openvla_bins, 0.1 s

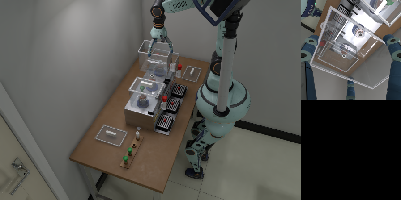R 51 -303 1530, 3 68 73, -96 -19 22, 138, tips 0 -76 149, 67 39 147, -67 39 148. Base. Camera 2078, -2 -69 -72

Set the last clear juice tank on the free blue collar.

127 138 133 128 131 131 221 128 128 128 128 128 128 128 128 128 128 128 128
